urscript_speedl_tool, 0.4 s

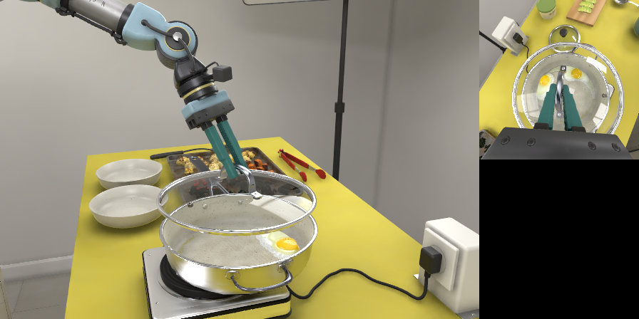R -9 278 740, 43 85 -30, -77 17 -62, 13. Camera 530, -1 33 94, 100 2 0

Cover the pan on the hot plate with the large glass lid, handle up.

speedl(in_tool([-0.009, 0.000, 0.018, 0.00, 0.00, 0.00]), a=5)
rq_move(255)
